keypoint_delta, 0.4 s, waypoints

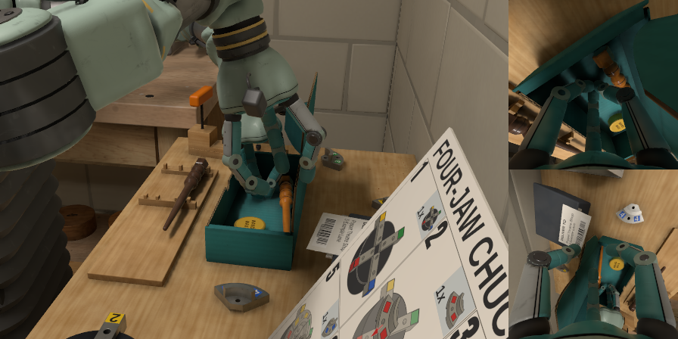R 38 281 583, 31 95 -5, -82 29 49, 43, tips 0 -30 147, 26 15 146, -25 15 146. L 18 412 789, 17 98 -9, 97 -18 -15, 0, tips 0 8 148, 7 -2 146, -5 -3 146. Camera 430, 1 43 90, 100 -2 0

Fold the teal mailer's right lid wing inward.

R490540500504498498497500502t500500500i500500500m500500500 L503516500499501502499501502t500486493i489505493m512507493
